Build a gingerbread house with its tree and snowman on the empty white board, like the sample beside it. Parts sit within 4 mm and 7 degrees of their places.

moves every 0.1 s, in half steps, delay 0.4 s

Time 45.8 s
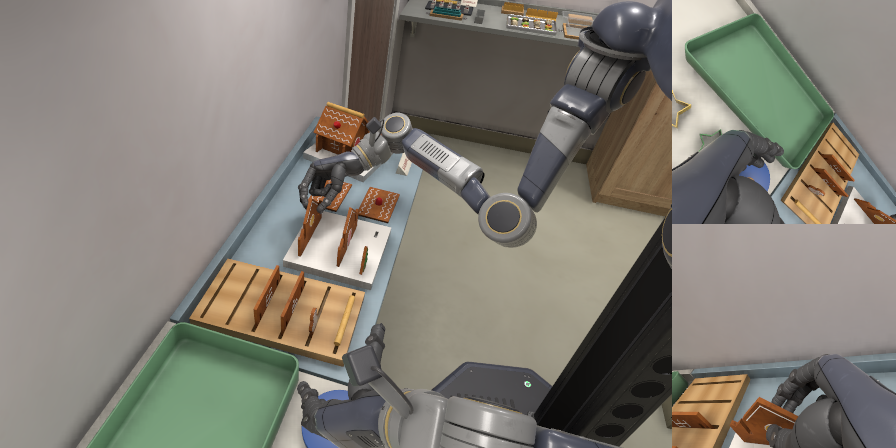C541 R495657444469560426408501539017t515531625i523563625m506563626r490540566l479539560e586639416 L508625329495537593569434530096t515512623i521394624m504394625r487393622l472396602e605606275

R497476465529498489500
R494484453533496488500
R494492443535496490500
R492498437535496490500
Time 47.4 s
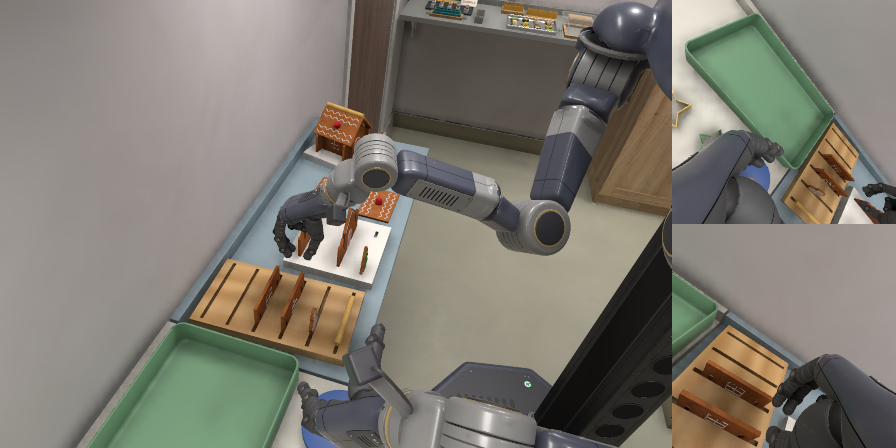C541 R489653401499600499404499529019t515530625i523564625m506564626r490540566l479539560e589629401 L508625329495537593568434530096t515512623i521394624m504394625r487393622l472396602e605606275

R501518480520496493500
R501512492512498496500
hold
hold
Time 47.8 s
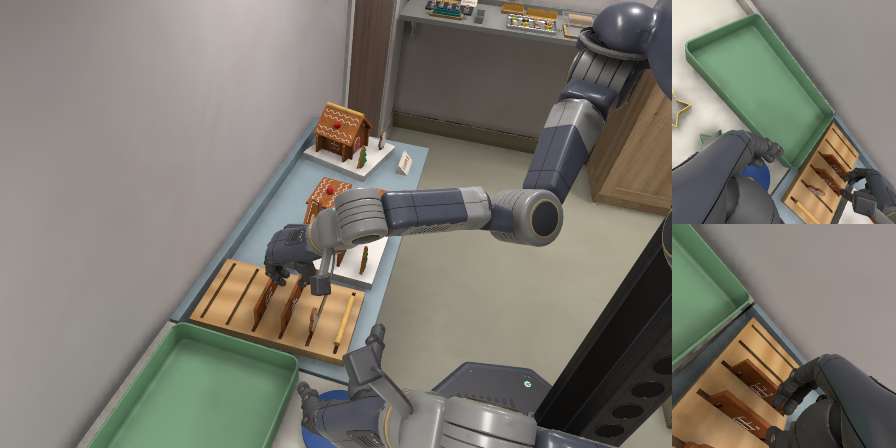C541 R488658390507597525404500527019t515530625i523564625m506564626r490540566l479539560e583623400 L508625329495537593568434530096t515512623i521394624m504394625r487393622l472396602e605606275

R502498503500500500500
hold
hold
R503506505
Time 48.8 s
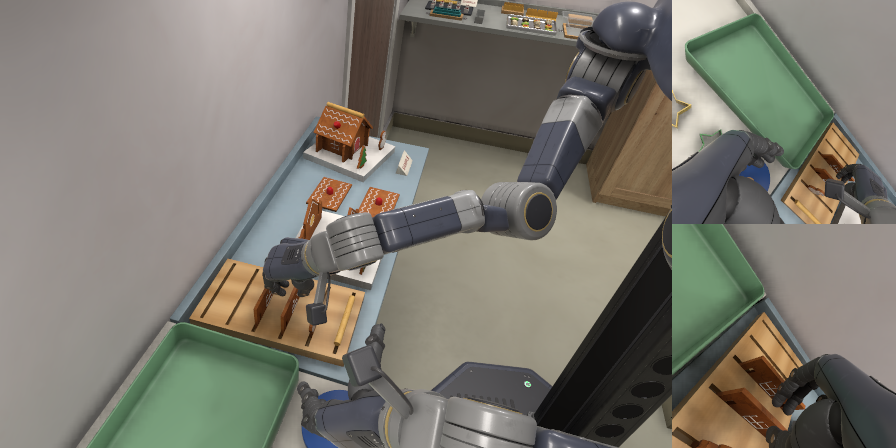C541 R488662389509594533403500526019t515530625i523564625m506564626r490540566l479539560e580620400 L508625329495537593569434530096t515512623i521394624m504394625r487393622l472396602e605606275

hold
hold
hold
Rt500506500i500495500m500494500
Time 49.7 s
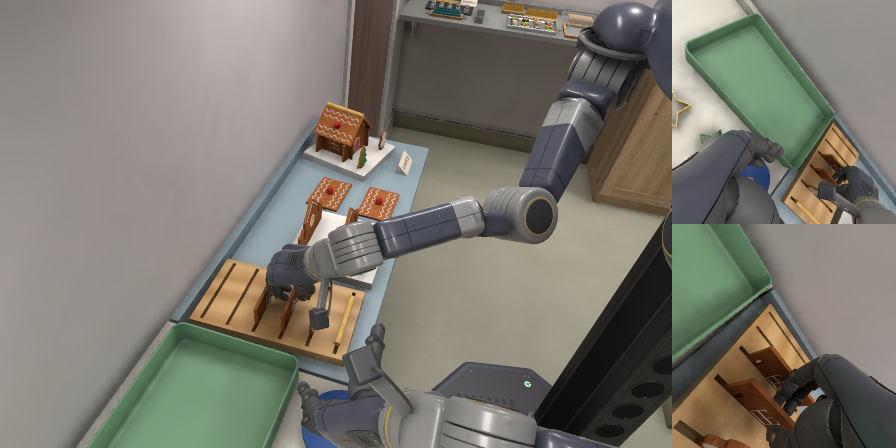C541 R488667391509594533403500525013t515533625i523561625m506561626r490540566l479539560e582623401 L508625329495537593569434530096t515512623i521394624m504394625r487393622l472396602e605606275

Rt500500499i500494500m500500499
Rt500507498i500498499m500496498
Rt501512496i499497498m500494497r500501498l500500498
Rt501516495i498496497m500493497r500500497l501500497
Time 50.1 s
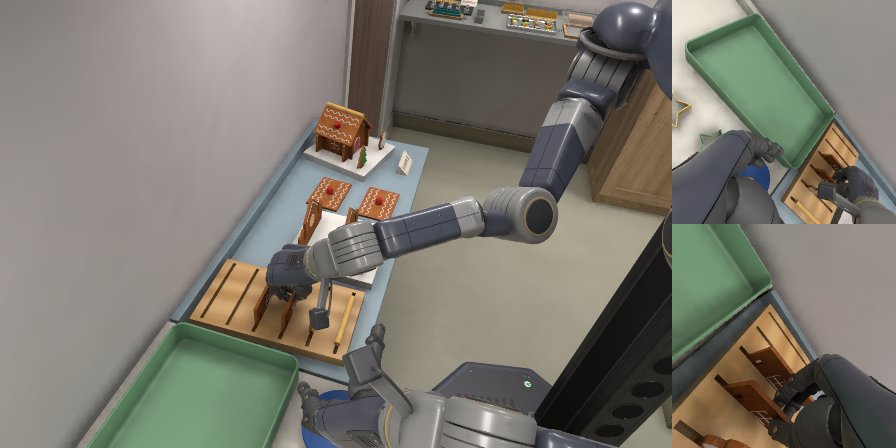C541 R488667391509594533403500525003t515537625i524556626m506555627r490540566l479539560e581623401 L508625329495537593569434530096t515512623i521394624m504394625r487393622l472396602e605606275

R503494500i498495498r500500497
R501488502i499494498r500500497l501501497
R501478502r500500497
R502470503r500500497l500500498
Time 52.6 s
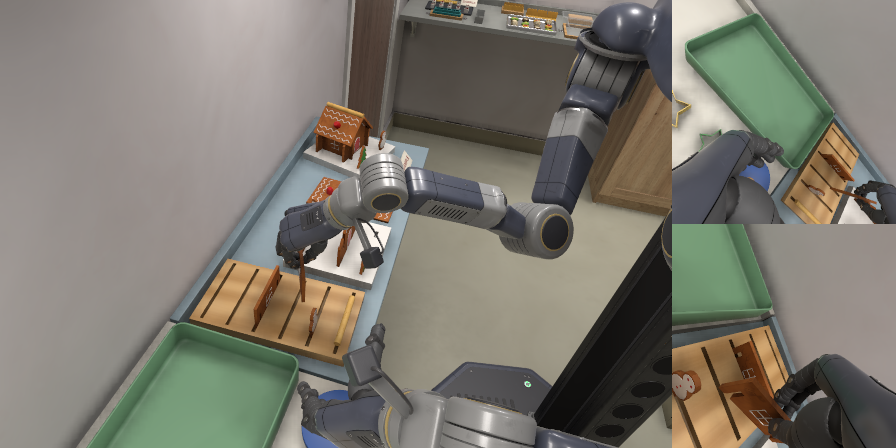C541 R491652400493594534402500479001t516538625i524555626m507554626r490543556l478542551e591631401 L508625329495537593569434530096t515512623i521394624m504394625r487393622l472396602e605607275

R515484538500464500500
R513486540502466499500
R513486540502466499500e482498513
R514488537500464500500e479496512
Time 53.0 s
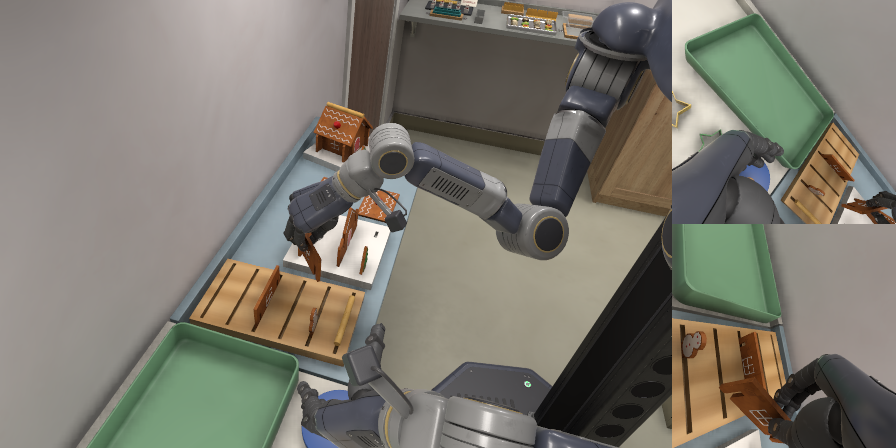C541 R494648408484594531412500453001t516538625i524555626m507554626r490543556l478542551e592635405 L508625329495537593569434530096t515512623i521394624m504394625r487393622l472396602e605606275

R513488535500464500500
R513490535501464502500
R512492533501466502500
R512496531500468500500
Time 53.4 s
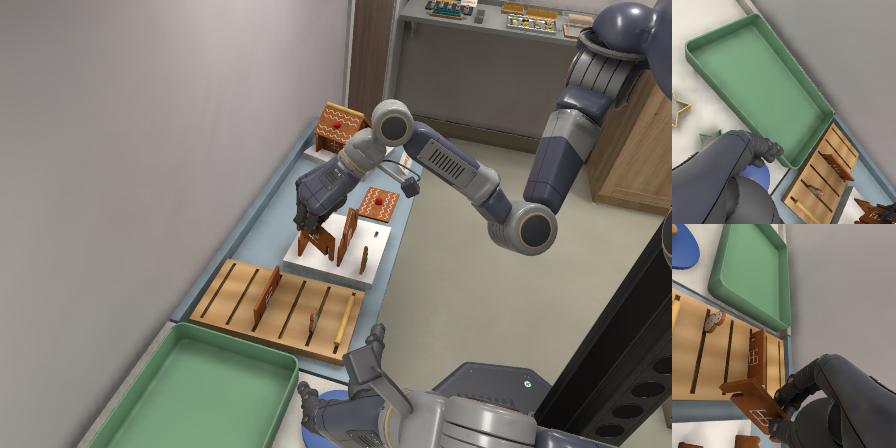C541 R496645416476594526427501431001t516538625i524555626m507554626r490543556l478542551e589636409 L508625329495537593569434530096t515512623i521394624m504394625r487393622l472396602e605606275

R509498526499470498500
R508500521500474500500
R507502517500476500500
R505506511502478499500
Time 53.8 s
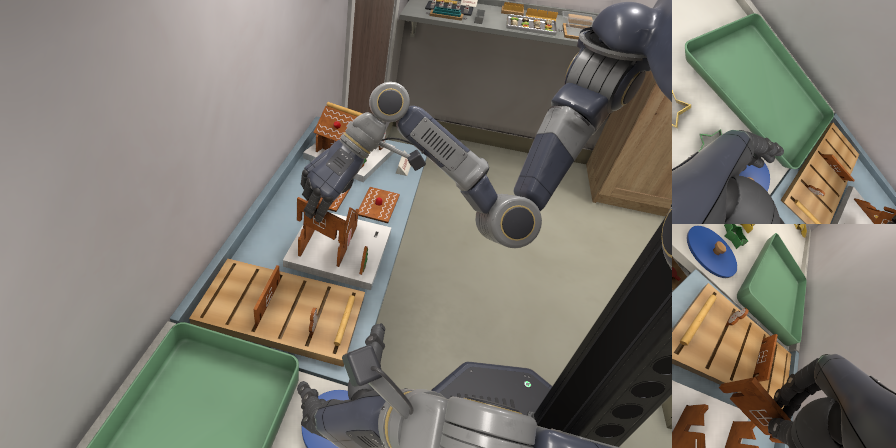C541 R498644423469593519448501414001t516538625i524555626m507554626r490543556l478542551e584636413 L508625329495537593569434530096t515512623i521394624m504394625r487393622l472396602e605606275

R503510508502484499500
R503514505500490500500e498498501
R504514502
hold
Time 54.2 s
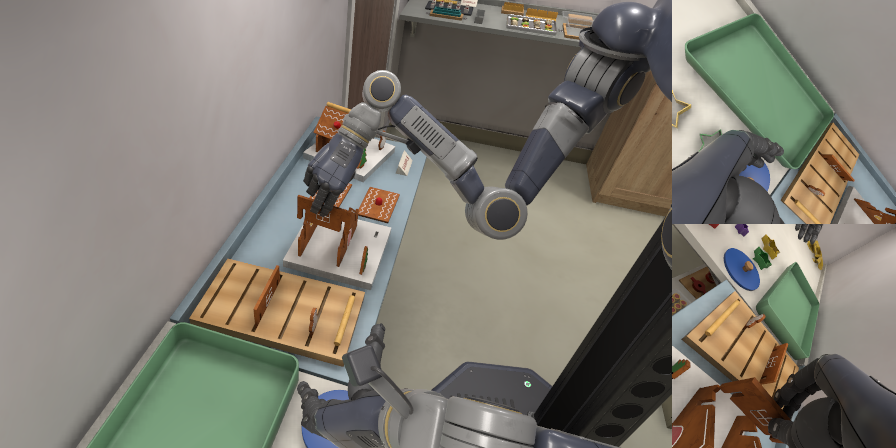C541 R499644427466593512467501406001t516538625i524555626m507554626r490543556l478542551e579635417 L508625329495537593569434530096t515512623i521394624m504394625r487393622l472396602e605606275

hold
hold
R502502503502498499500
R502508503
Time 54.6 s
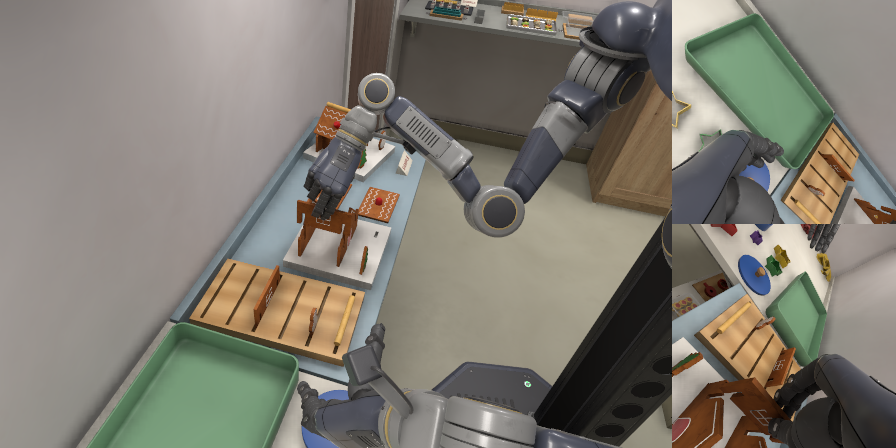C541 R499647427466593511473501404001t516538625i524555626m507554626r490543556l478542551e578635418 L508625329495537593569434530096t515512623i521394624m504394625r487393622l472396602e605606275

R501514502500498497500
R501518502
R501522502500500500500
R503524500
R503522500
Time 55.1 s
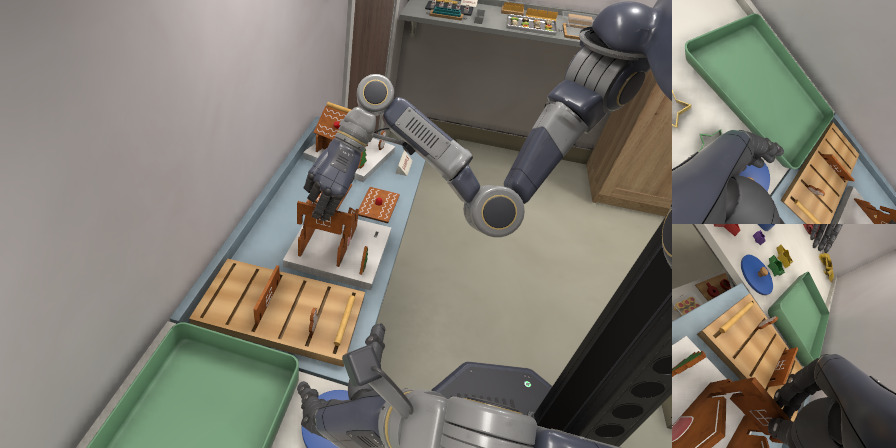C541 R499648427466593511474502403001t516538625i524555626m507554626r490543556l478542551e578635419 L508625329495537593569434530096t515512623i521394624m504394625r487393622l472396602e605606275

R501516502
R501512502
R504508502
R503504505
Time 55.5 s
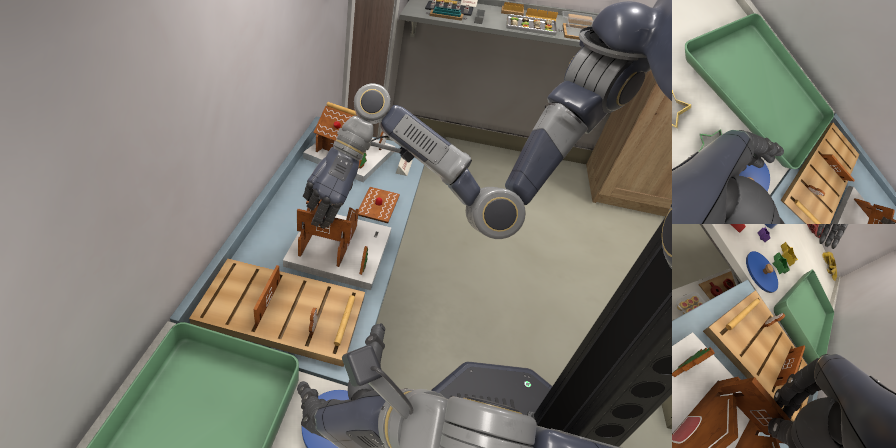C541 R499653427467594511474503403001t516538625i524555626m507554626r490543556l478542551e580637419 L508625329495537593569434530096t515512623i521394624m504394625r487393622l472396602e605606275

R503504505
R502506503
R502508503
R501512502
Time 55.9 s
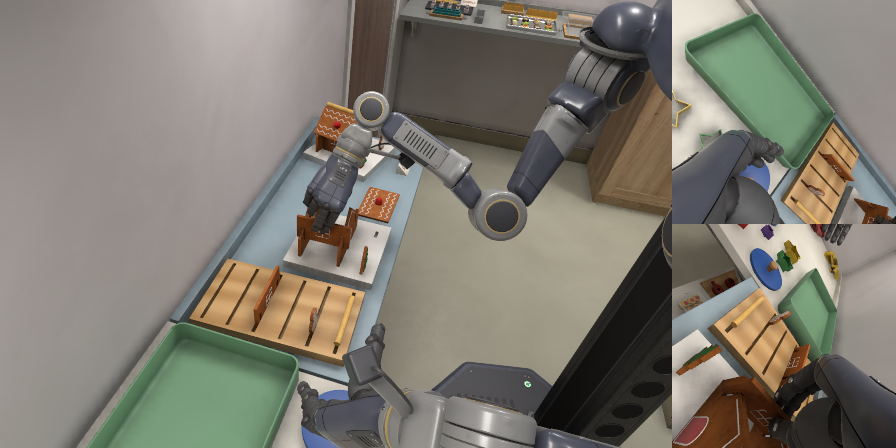C541 R499656427467594511475502403001t516538625i524555626m507554626r490543556l478542551e581638420 L508625329495537593569434530096t515512623i521394624m504394625r487393622l472396602e605606275

R503514500
R503510500
hold
hold
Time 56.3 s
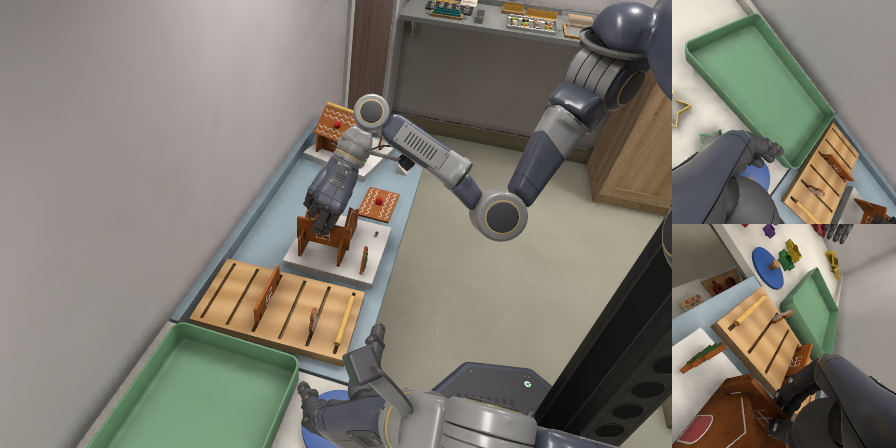C541 R500658428467594511474502403001t516538625i524555626m507554626r490543556l478542551e582639421 L508625329495537593569434530096t515512623i521394624m504394625r487393622l472396602e605606275

hold
R502502503
R502508503
R501514502498500501500
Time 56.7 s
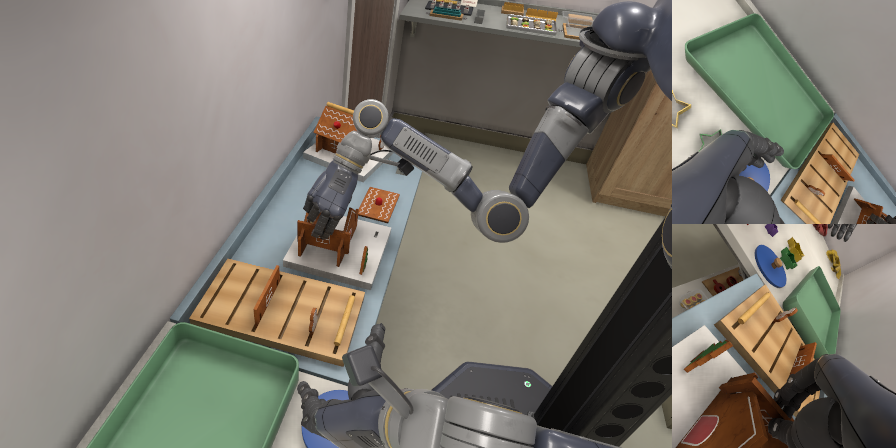C541 R500660428467594511474502403001t516538625i524555626m507554626r490543556l478542551e583640421 L508625329495537593569434530096t515512623i521394624m504394625r487393622l472396602e605606275

R501516502
R504514502500500503500
R503510500
hold
R501500502
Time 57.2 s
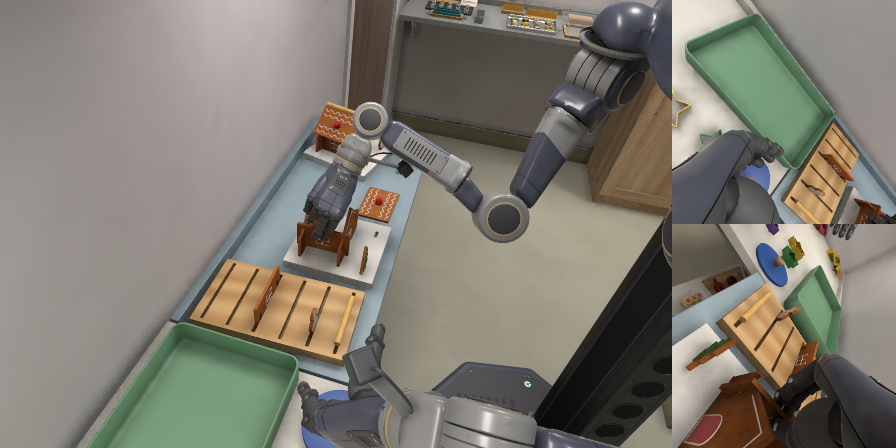C541 R499662428467594511474502403001t516538625i524555626m507554626r490543556l478542551e584641421 L508625329495537593569434530096t515512623i521394624m504394625r487393622l472396602e605606275

hold
hold
Rt501507498i499497499m499497499
Rt499500500i500499500m500499500
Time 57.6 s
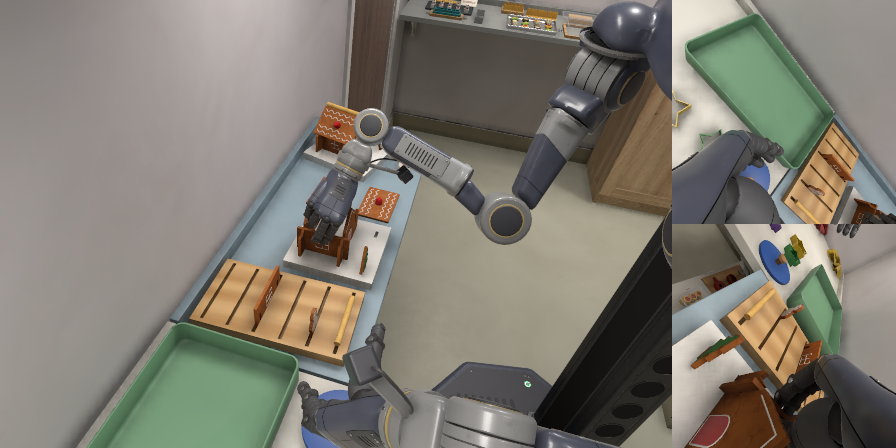C541 R499664428466593511474502403001t516538625i524555626m507554626r490543556l478542551e585642422 L508625329495537593569434530096t515512623i521394624m504394625r487393622l472396602e605606275

Rt500498500i500502500m500501500
Rt500497500i500503500m500503500
Rt500497500i500504500m500504500
Rt500495500i500506500m500507500r500499502l500499501
Rt500496499i500504499m500505499r500496504l501497503
Rr500499505l501498505
Rr500499503
Rr500501505
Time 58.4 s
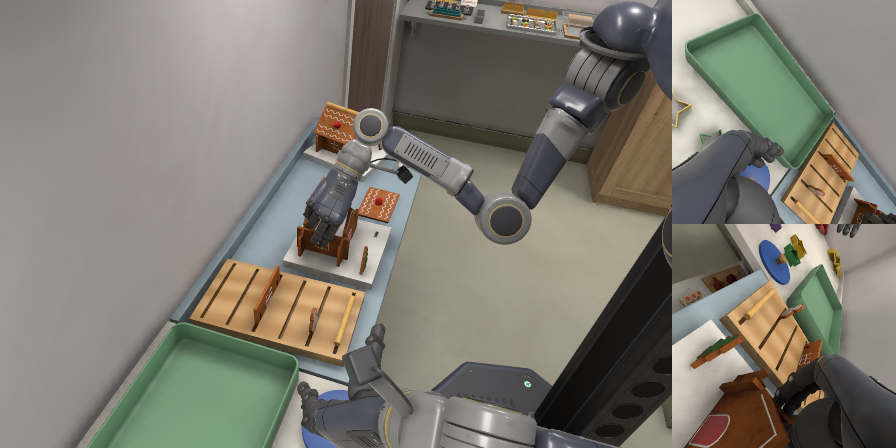C541 R499664428466593511474502403008t516535625i524558626m507557626r490543556l478542551e585642422 L508625329495537593569434530096t515512623i521394624m504394625r487393622l472396602e605606275

Rt499500500l500500502
hold
Rm500499500r500500502l500500502
Rt500501500
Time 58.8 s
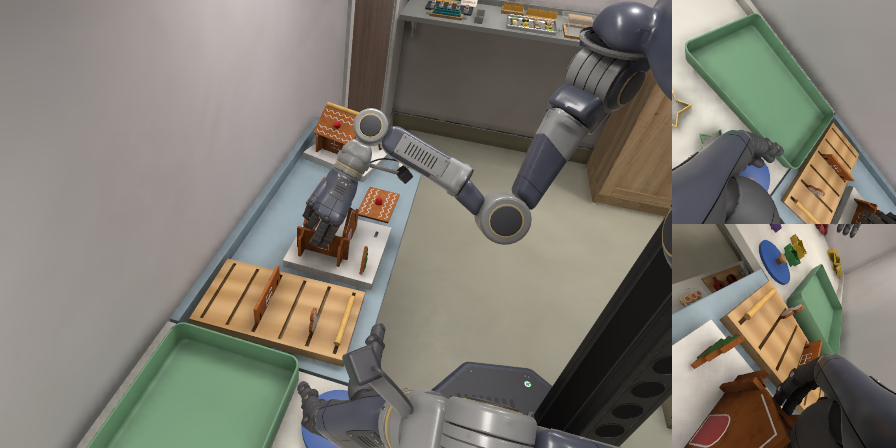C541 R499664428466593511474502403016t516531624i524562625m507562625r490541560l479539555e585642422 L508625329495537593569434530096t515512623i521394624m504394625r487393622l472396602e605606275

Rr500499501l501500502
R504492502t500499500i500501500m500502500r500499501
R504480502e489490491
R501468502497502500500
R500462500495506496500
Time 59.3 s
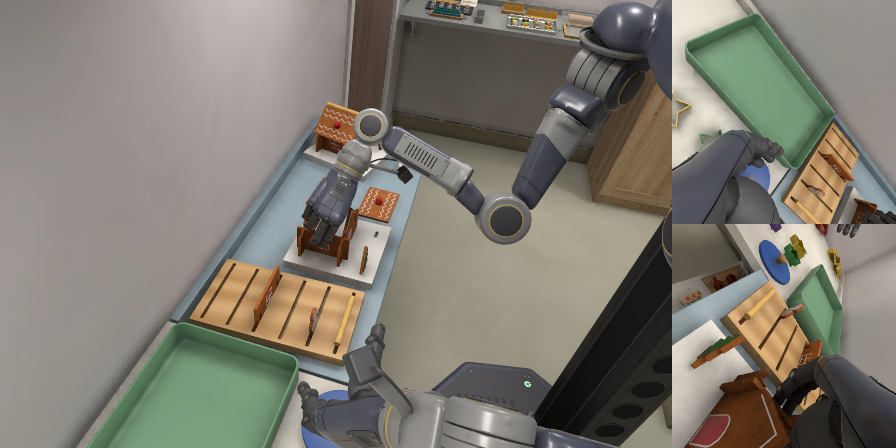C541 R499664428466593511474502403015t515532624i524562625m507562625r490541565l478539558e585642422 L508625329495537593569434530096t515512623i521394624m504394625r487393622l472396602e605606275

R502468499491510494500
R501480494485518493500
R501488487481522491500
R500490483480524490500
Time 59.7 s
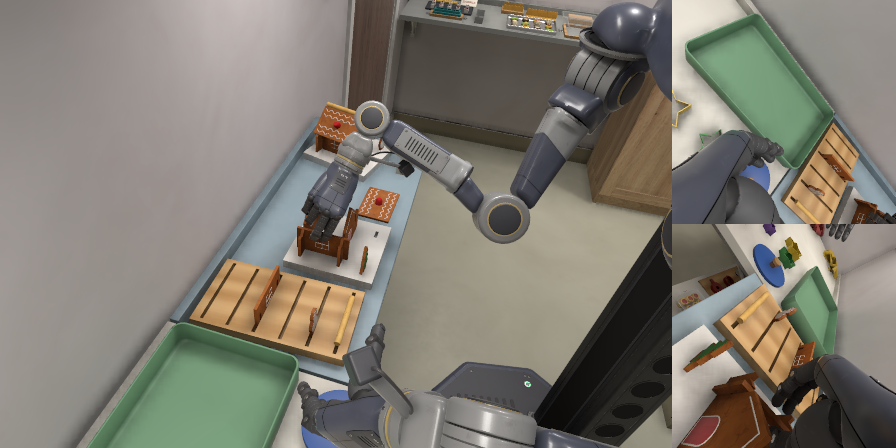C541 R499659428466594510473500404018t515530624i524563625m507564625r490540566l479539559e583640420 L508625329495537593569434530096t515512623i521394624m504394625r487393622l472396602e605607275

R501494480479526488500
R501496477479526488500
R501496474478526486500e510488476
R500498473478528486500e511488475
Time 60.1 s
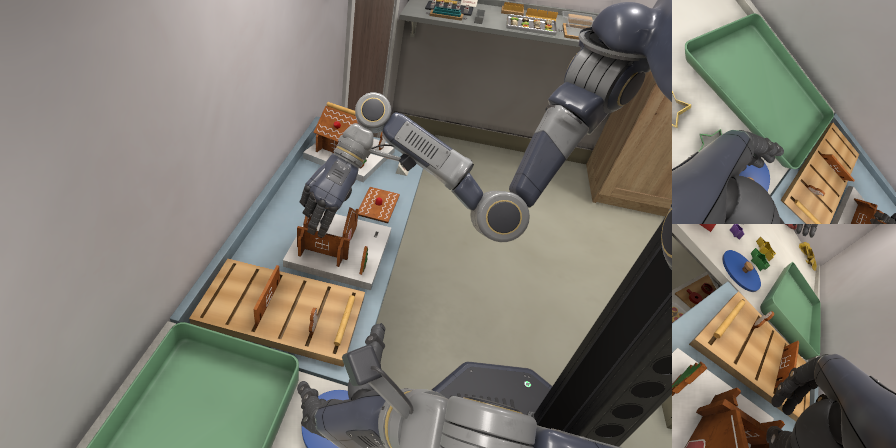C541 R499655425473596503460492409018t515530624i524563625m507564625r490540566l479539559e582638418 L508625329495537593569434530096t515512623i521394624m504394625r487393622l472396602e605606275

R501500470477528489500e515494477
R501502470477526489500e518496477
R502502469479526488500e518494477
R502502469479528488500
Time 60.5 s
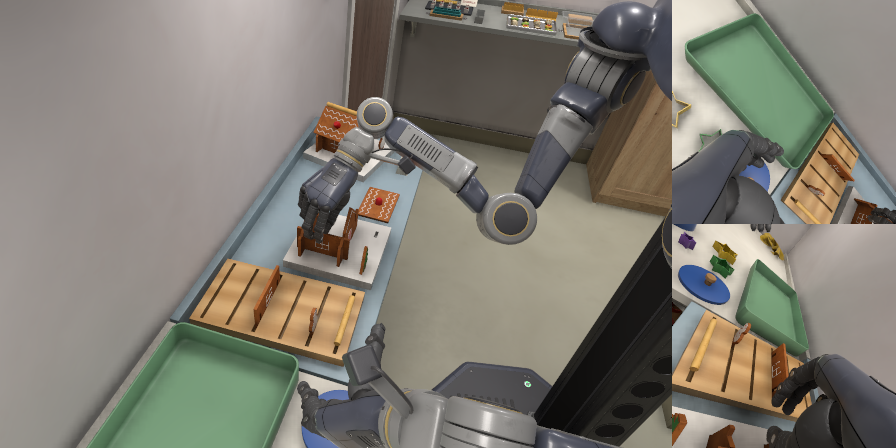C541 R499655419483598491441482421018t515530624i524563625m507564625r490540566l479539559e583636414 L508625329495537593569434530096t515512623i521394624m504394625r487393622l472396602e605606275

R502502469479528488500
R502504469476526487500
R502506469476526487500
R502506469479528488500
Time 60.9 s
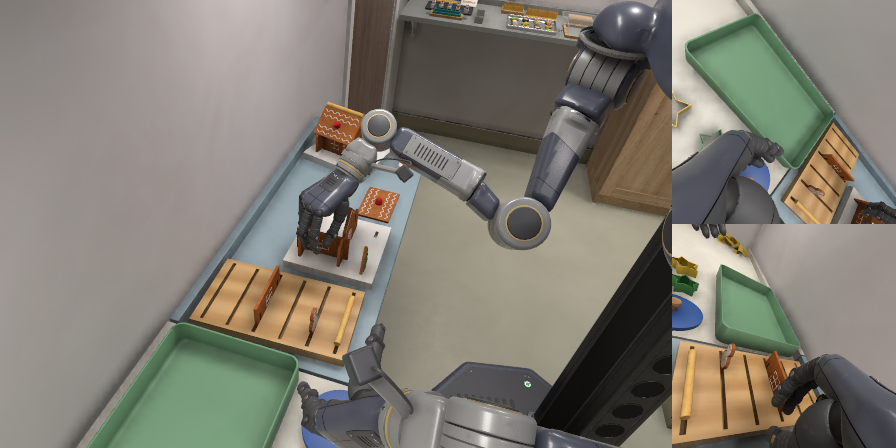C541 R500655411489597478424477439018t515530624i524563625m507564625r490540566l479539559e587635409 L508625329495537593569434530096t515512623i521394624m504394625r487393622l472396602e605606275

R502506469479528488500
R502508469479526488500e523488474
R504510470479526488500e523484474
R504510470477528489500e526486474
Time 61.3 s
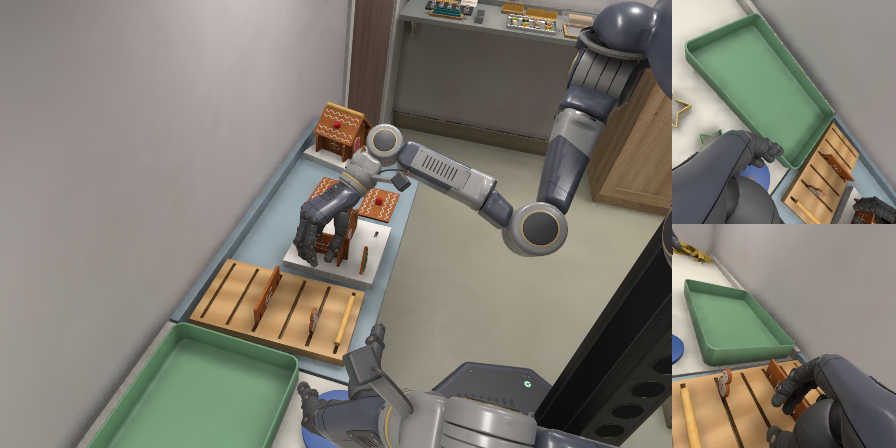C541 R500657403492593463411477461018t515530624i524563625m507564625r490540566l479539559e592634404 L508625329495537593569434530096t515512623i521394624m504394625r487393622l472396602e605606275

R503510473477528489500
R504510475478526486500
R503512476478526486500
R504514478479528488500
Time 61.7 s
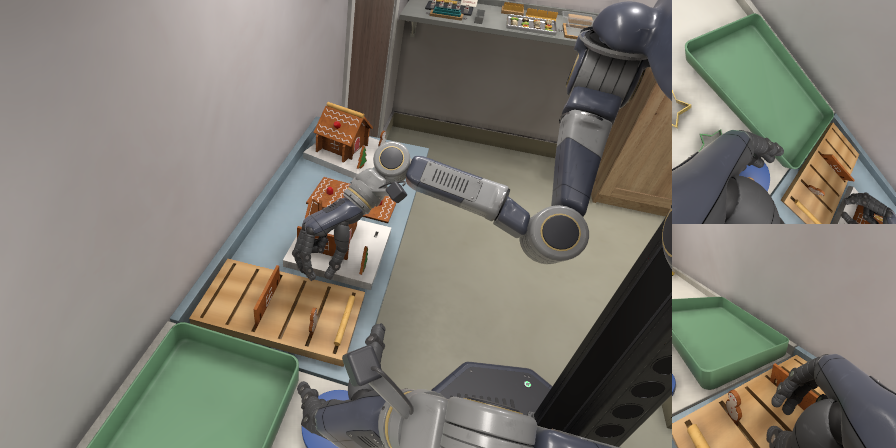C541 R500658396491586450403481484018t515530624i524563625m507564625r490540566l479539559e598632399 L508625329495537593569434530096t515512623i521394624m504394625r487393622l472396602e605606275

R504514482480526490500
R504512488483522490500
R503510493486518490500
R502508496489512495500
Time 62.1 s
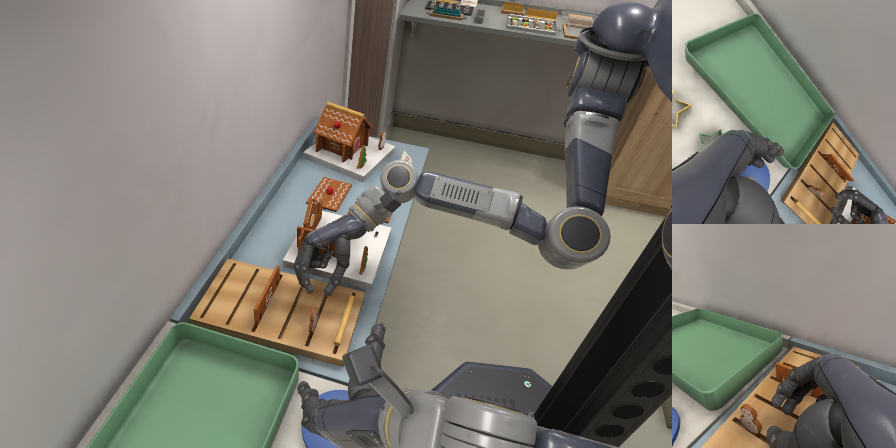C541 R500661389488577438401490507018t515530624i524563625m507564625r490540566l479539559e603628394 L508625329495537593569434530096t515512623i521394624m504394625r487393622l472396602e605606275

R502504499493506497500
hold
hold
hold
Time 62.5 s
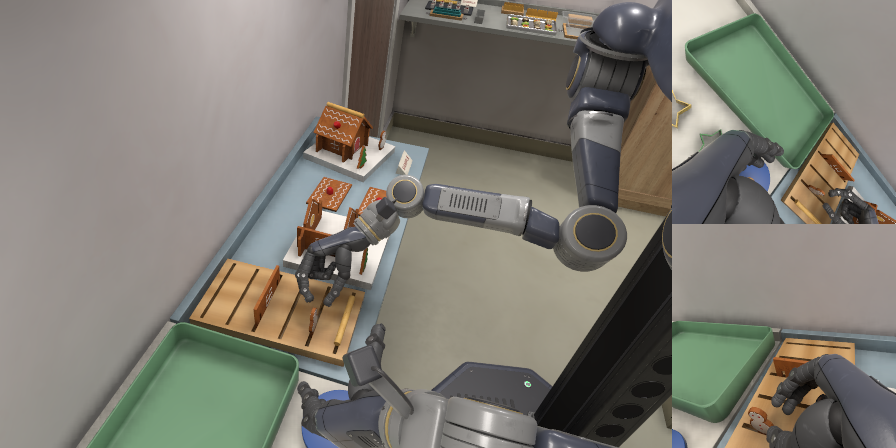C541 R500663386482570431403499524018t515530624i524563625m507564625r490540566l479539559e607625390 L508625329495537593569434530096t515512623i521394624m504394625r487393622l472396602e605606275

R501506494
R498514487500502500500
R497518482
R498520480
R497518482503500500500
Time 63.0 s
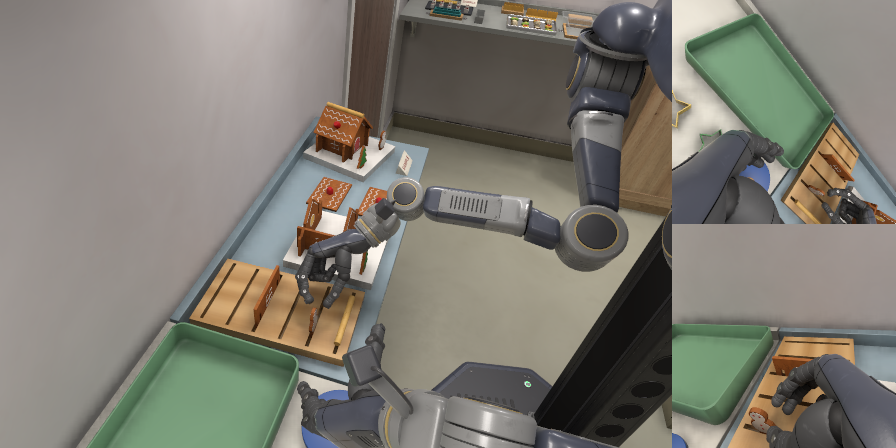C541 R500664386482569430403500525018t515530624i524563625m507564625r490540566l479539559e607625390 L508625329495537593569434530096t515512623i521394624m504394625r487393622l472396602e605606275

R498514487e498492497
R500506493e498492497
R502502499500502500500
hold
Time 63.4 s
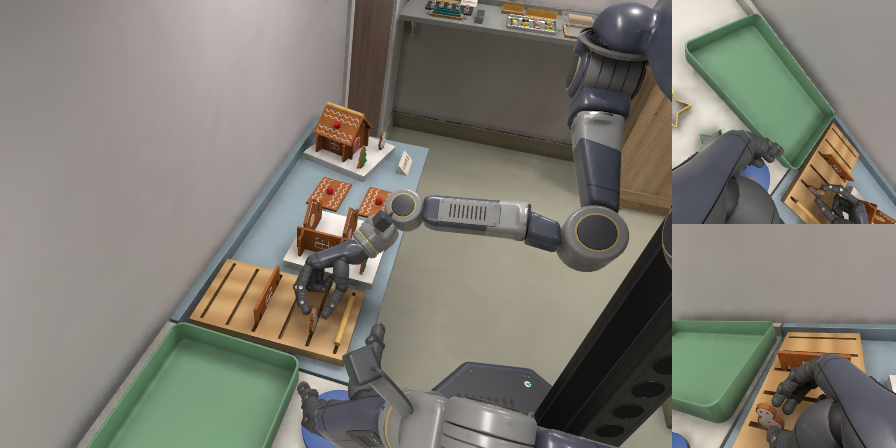C541 R499668382481569430403501526018t515530624i524563625m507564625r490540566l479539559e608625390 L508625329495537593569434530096t515512623i521394624m504394625r487393622l472396602e605606275

hold
Rt500504500i500497500m500495500
Rt500505500
Ri500496500m500494500
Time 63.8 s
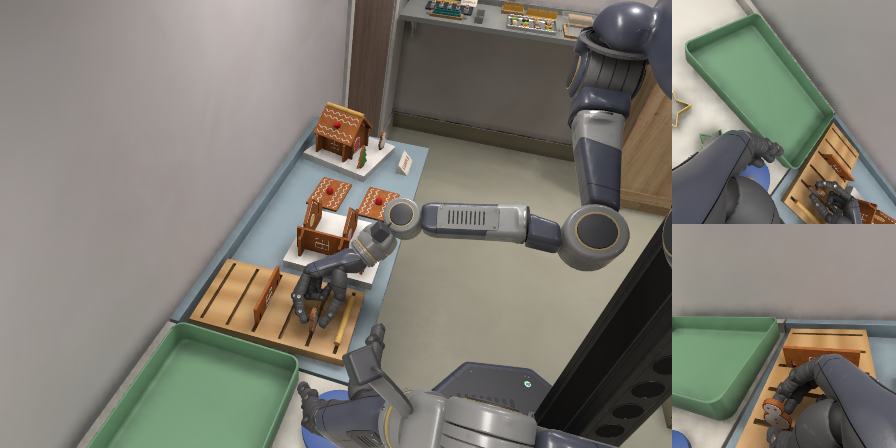C541 R498670380481570431404500527018t515530624i524563625m507564625r490540566l479539559e608624390 L508625329495537593569434530096t515512623i521394624m504394625r487393622l472396602e605606275

Rt500504500i500496500m500494499
Rt500504500i500496500m500494500
Rt500504500i499496500m500495500
Rt500499500i499496501m499500500
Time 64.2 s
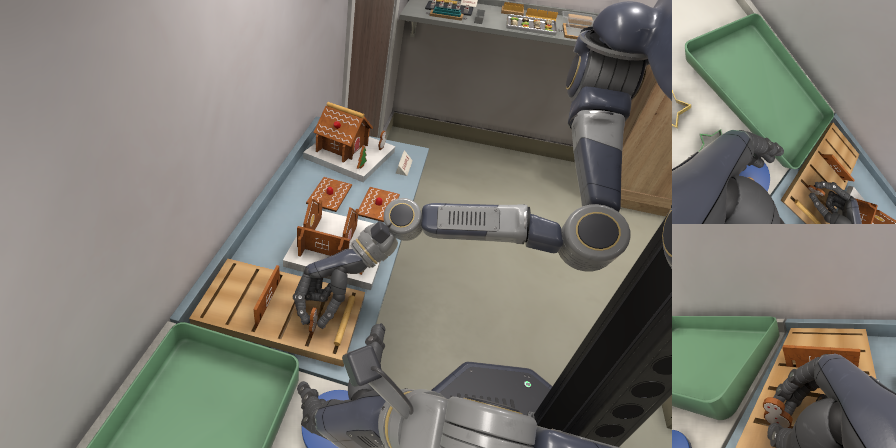C541 R498670380481570431404500527011t515534624i524561625m507559626r490540566l479539559e608624390 L508625329495537593569434530096t515512623i521394624m504394625r487393622l472396602e605606275

Ri500496500
Ri500495500
Rt501506499i500498499m500495499
Rt501511497i499497498m500493498r500500497l500500498
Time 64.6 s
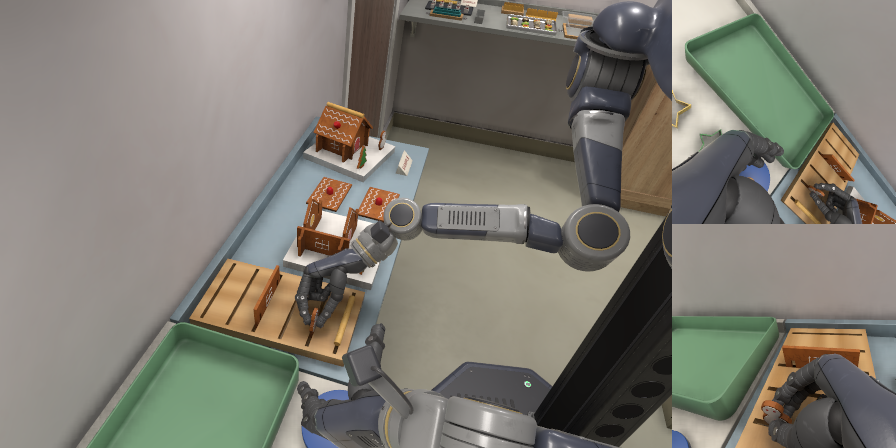C541 R498670380481570431404500527004t515537625i524556625m507555626r490540566l479539559e608624389 L508625329495537593569434530096t515512623i521394624m504394625r487393622l472396602e605606275

R503498500t501514496i498495497m500492497
Rt501512496r500500497l501500497
R501490502r500500497
R501482502r500500497l501501498
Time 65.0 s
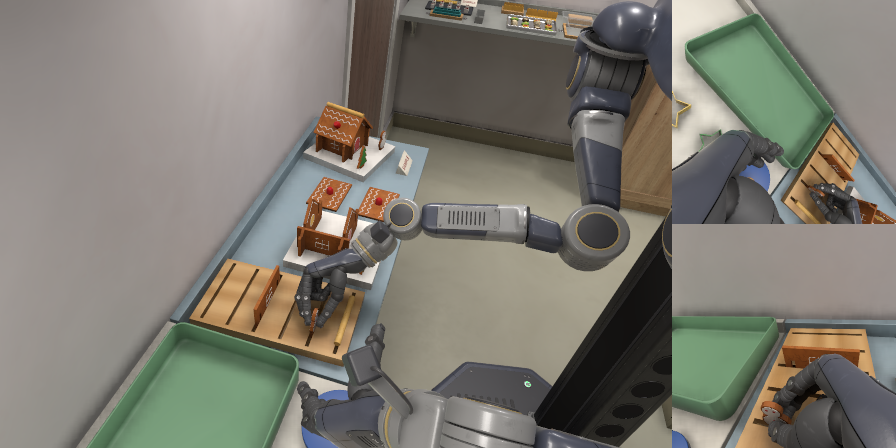C541 R498670380481570431404500527003t515537625i524554626m506555626r490540566l479539559e608624389 L508625329495537593569434530096t515512623i521394624m504394625r487393622l472396602e605606275

R501474502m499492496r500500497l500500498
R503468500
R504472502r500500497l500500498
R502480503
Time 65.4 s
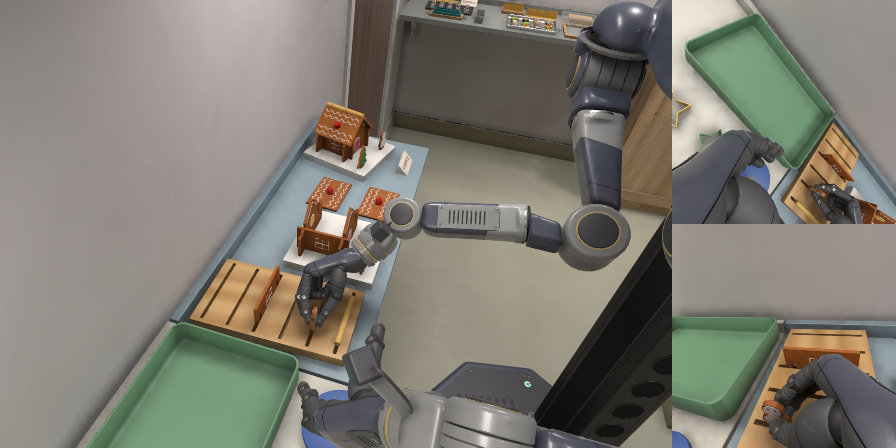C541 R498669380481570431404500527002t515538624i523554625m507555626r490540562l479539556e608624389 L508625329495537593569434530096t515512623i521394624m504394625r487393622l472396602e605606275

R501488502
Ri499495498r499501498l500501498
hold
hold
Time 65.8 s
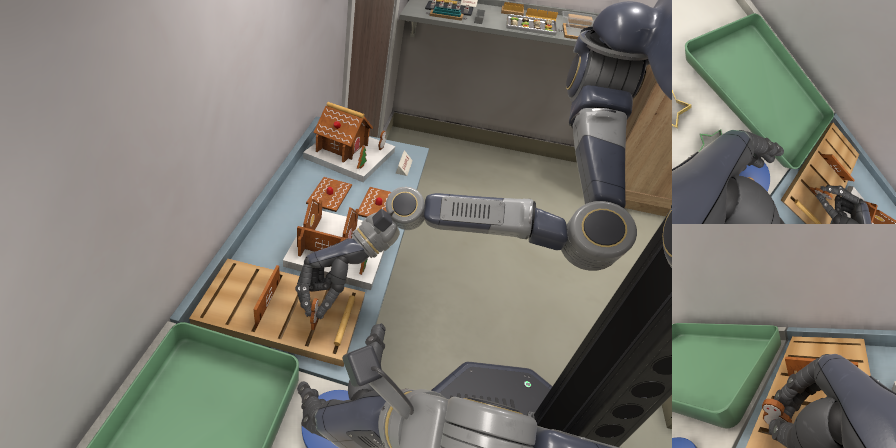C541 R498664380481570431404500527001t515538624i523554625m507554626r491540559l479539553e608621388 L508625329495537593569434530096t515512623i521394624m504394625r487393622l472396602e605606275

R503488505498500501500r500502499l500501499
R505472511
R516456530500500503500
R529448551498500504500e508492494
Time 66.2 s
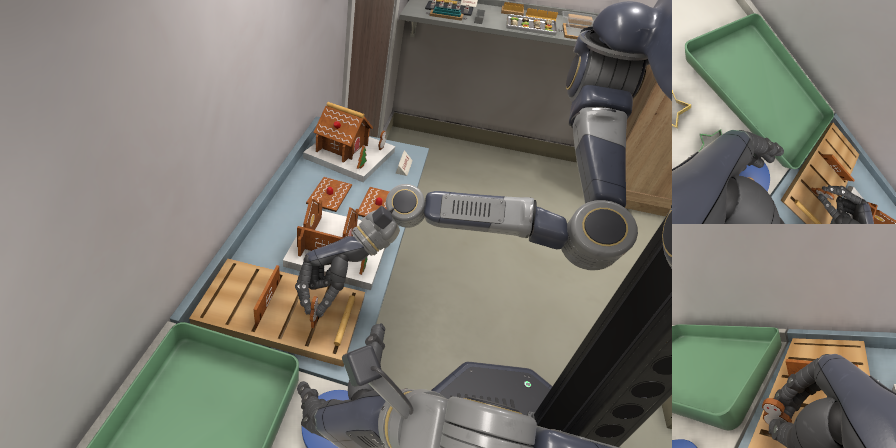C541 R498663380481570431404500527001t515538624i524555625m507554626r490541557l478540551e608621387 L508625329495537593569434530096t515512623i521394624m504394625r487393622l472396602e605606275

R538450571498500504500
R543458585498500504500
R546470592496500505500
R547478597e487524516
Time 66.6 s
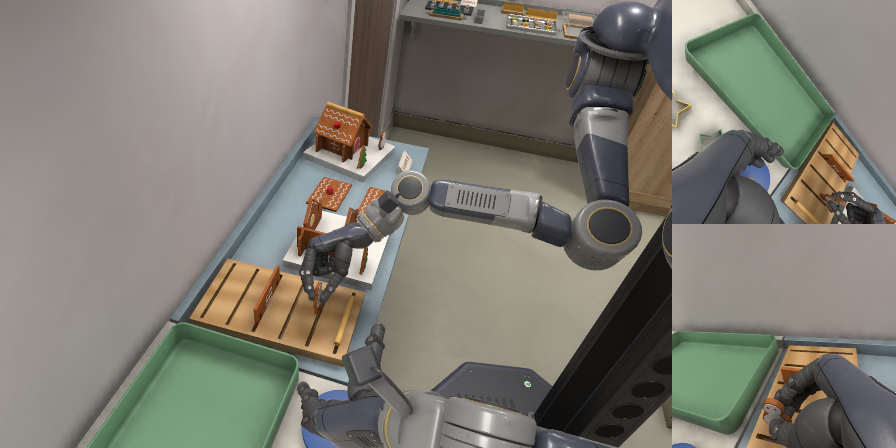C541 R500656384480569431404499527001t515538624i524555625m507554626r490542556l478541551e608620387 L508625329495537593569434530096t515512623i521394624m504394625r487393622l472396602e605606275

R548486598497500502500e478524518
R550494597498500504500e474528526
R550502597498500504500
R547510597498500504500i499496499m499492496
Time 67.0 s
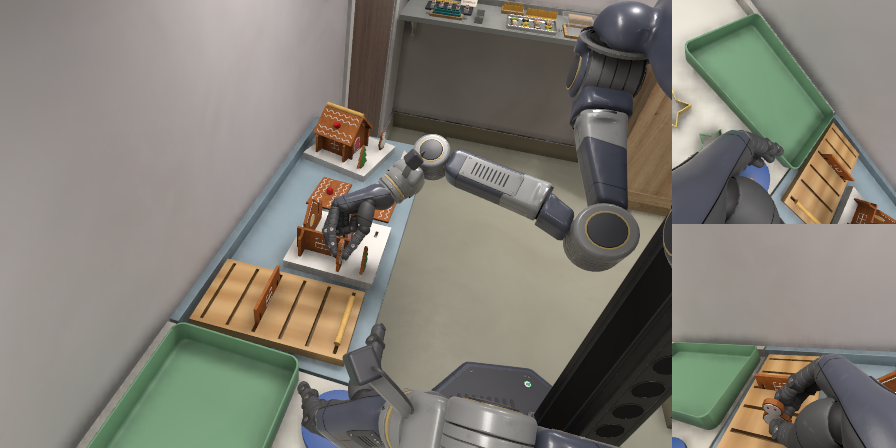C541 R510647403477567430404496528001t515538624i524555625m507554626r490543556l478541551e610623388 L508625329495537593569434530096t515512623i521394624m504394625r487393622l472396602e605606275

R547520594498500504500
R545530588497500502500
R538542574497500502500
R529550558498502504500
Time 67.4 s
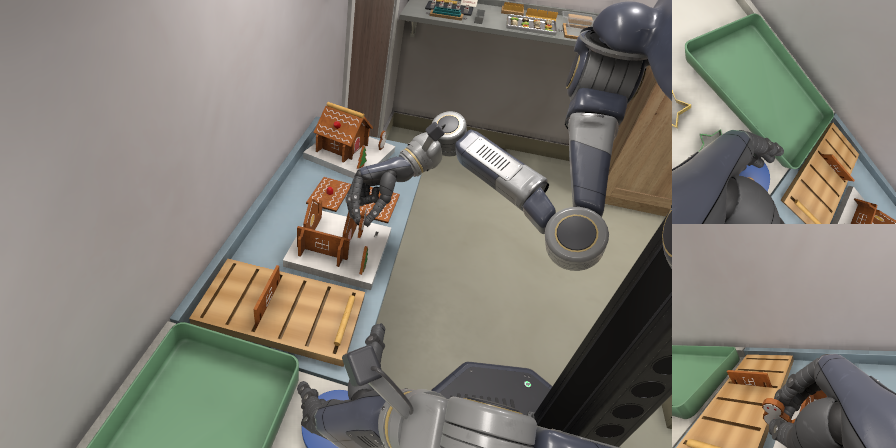C541 R520647424475566429404494528001t515538624i524555625m507554626r490543556l478541551e605629394 L508625329495537593569434530096t515512623i521394624m504394625r487393622l472396602e605606275

R519554538498502504500
R512554521e498508511
R505546511t499511496
R502532503
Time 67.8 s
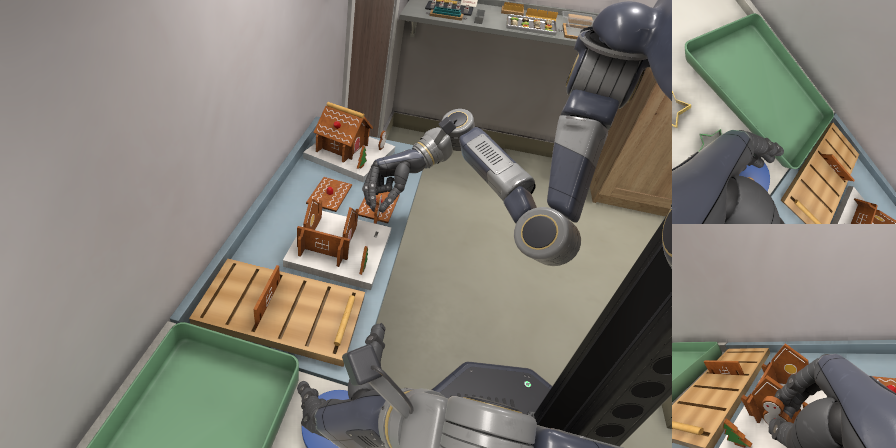C541 R529654442473564428405492529001t516538624i523555626m507554626r490543556l478541551e600637404 L508625329495537593569434530096t515512623i521394624m504394625r487393622l472396602e605606275

R501516502
hold
hold
hold
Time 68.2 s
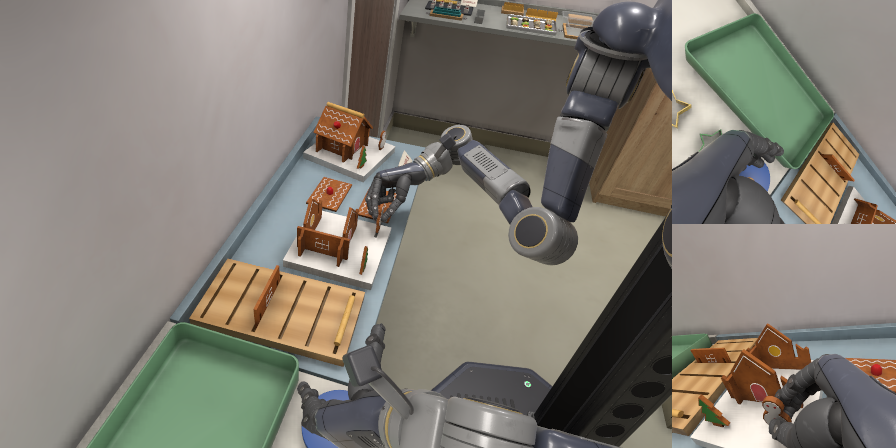C541 R531665446471562427405491530001t515538624i523555626m507554626r490543556l478541551e599640407 L508625329495537593569434530096t515512623i521394624m504394625r487393622l472396602e605606275

R503498500499498506500
R503498500500498510500
R504502502501498512500
R506504501500498510500
R504504502
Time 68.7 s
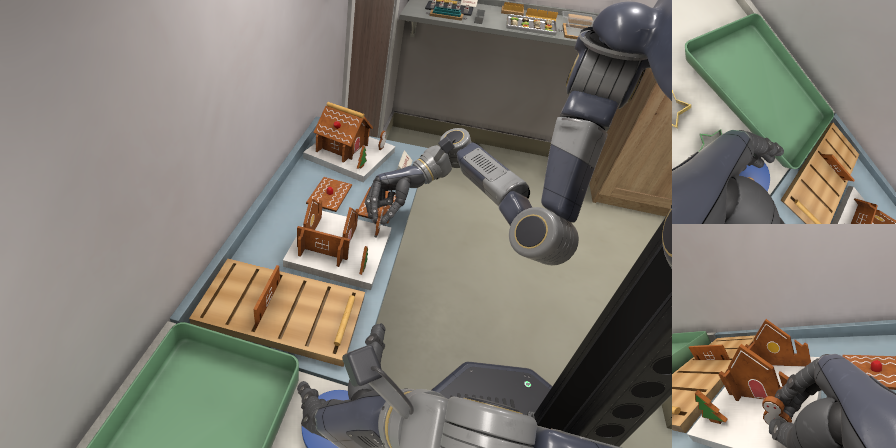C541 R531666446472563427405491530001t515538624i523555626m507554626r490543556l478541551e600640407 L508625329495537593569434530096t515512623i521394624m504394625r487393622l472396602e605606275

R501506502499500498500
R500506503501500492500
R498506501505500489500
R497506500507500490500
